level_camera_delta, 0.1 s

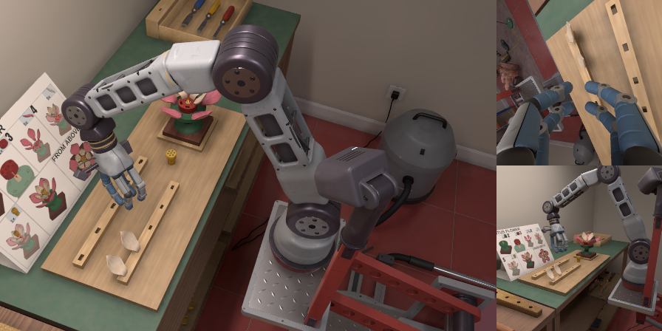R -193 975 663, 32 90 -28, -67 43 61, 17, tips 18 -17 147, 18 17 146, -18 17 146, -18 -17 147. Base. Camera 1147, 7 78 62, 100 -9 0

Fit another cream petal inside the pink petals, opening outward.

R484517465499470500501t500500500i500501500m500501500r500500500 B500500500
